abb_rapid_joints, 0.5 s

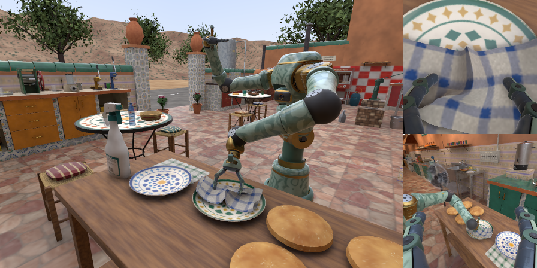R joints 75 33 -13 95 -55 82 -113, 367 -92 1307, -8 99 -7, 100 8 2, 83, tips 0 -50 96, 0 49 97. L joints 71 64 -100 106 -147 82 32, 388 348 835, 29 56 -78, 89 -46 0, 63, tips 0 38 97, 0 -36 97. Torso joints 385. Camera 509 889 1167, -8 -96 -28, -100 8 0
T_ROB_R: MoveAbsJ [75.1,32.8,-13.1,95.5,-54.8,81.5,-113.3], vmax, fine, tool0;
T_ROB_R: g_MoveTo 83.2;
T_ROB_R: Set_thumb [0.0,-49.5,96.4];
T_ROB_R: Set_index [0.0,49.0,96.9];
T_ROB_L: MoveAbsJ [70.7,63.6,-99.8,106.2,-146.8,82.1,32.2], vmax, fine, tool0;
T_ROB_L: g_MoveTo 63.1;
T_ROB_L: Set_thumb [0.0,38.1,96.6];
T_ROB_L: Set_index [0.0,-35.9,97.0];
Set_torso [384.9];

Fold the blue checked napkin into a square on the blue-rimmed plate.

T_ROB_L: MoveAbsJ [69.0,62.3,-100.2,103.9,-148.0,80.4,33.2], vmax, fine, tool0;
T_ROB_L: g_MoveTo 48.1;
T_ROB_L: Set_thumb [0.0,32.0,96.7];
T_ROB_L: Set_index [0.0,-26.9,97.2];
